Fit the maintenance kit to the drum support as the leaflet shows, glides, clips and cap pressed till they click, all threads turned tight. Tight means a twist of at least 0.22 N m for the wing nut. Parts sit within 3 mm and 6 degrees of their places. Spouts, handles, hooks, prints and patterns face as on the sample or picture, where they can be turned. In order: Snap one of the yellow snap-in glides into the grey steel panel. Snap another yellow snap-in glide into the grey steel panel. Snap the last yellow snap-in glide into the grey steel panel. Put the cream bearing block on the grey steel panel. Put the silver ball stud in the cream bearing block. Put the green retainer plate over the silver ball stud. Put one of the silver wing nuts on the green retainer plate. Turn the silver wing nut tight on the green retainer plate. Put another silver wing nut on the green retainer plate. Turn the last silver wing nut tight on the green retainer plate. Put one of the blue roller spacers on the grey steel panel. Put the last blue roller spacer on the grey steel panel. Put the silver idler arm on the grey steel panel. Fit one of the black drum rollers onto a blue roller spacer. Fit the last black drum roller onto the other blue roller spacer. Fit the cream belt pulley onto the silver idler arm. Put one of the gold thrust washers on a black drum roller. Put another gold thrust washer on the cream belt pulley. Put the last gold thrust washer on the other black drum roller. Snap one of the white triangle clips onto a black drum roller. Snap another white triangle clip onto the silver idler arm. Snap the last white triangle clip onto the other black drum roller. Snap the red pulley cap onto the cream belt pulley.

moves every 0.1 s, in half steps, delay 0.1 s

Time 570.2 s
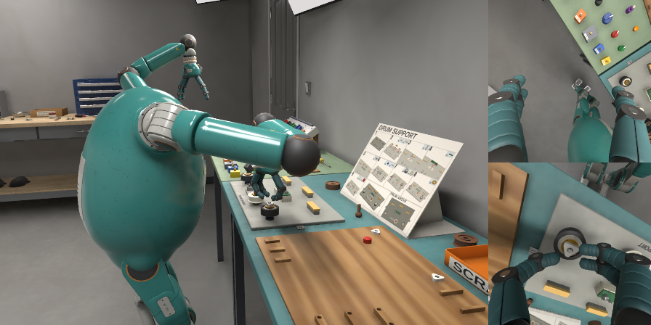C514 R517599533505600500438504578026t500478630i512520630m488521631e529549460 L442531689506600502586496450126t500575645i512426647m488426647e376508666

R500466500
hold
hold
hold
hold
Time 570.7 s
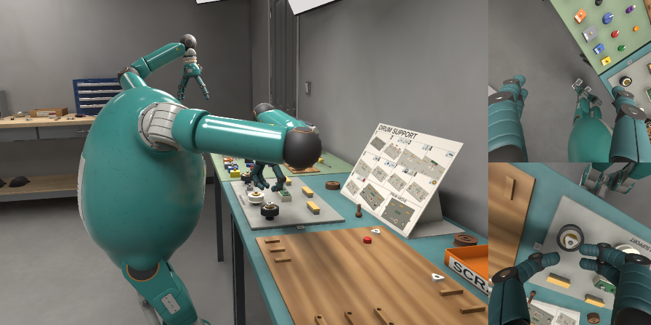C514 R517593533505600500438504578026t500478630i512520630m488521631e530545461 L442531689506600502586496450126t500575645i512426647m488426647e376508666

B500500501
B500498511
B500494528
B500490545
B499488552
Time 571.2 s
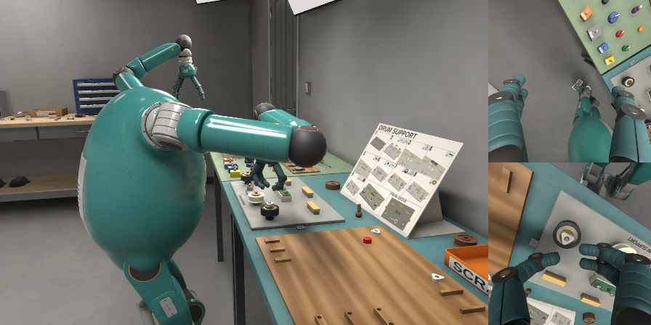C514 R518593537505600500434504575026t500478630i512520630m488521631e533545464 L434531689505600503589496454126t500575645i512426647m488426647e372508663

R500500498 B499489548
B500493534
B500497515
hold
